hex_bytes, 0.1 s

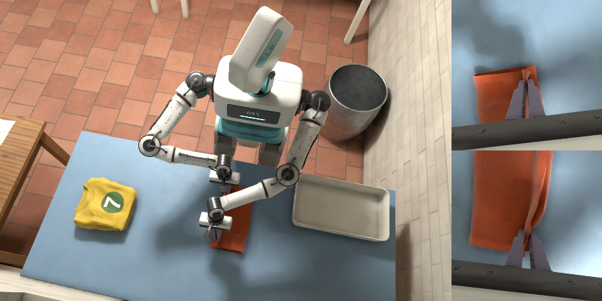R 13 1511 457, 4 99 -17, -98 8 19, 12. L -27 1501 246, 2 96 -29, -98 7 19, 7. Base. Camera 1536, 1 91 41, 100 -1 0

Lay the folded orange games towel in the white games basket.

800800800800800800F398017FB80A800800800A2F800800800
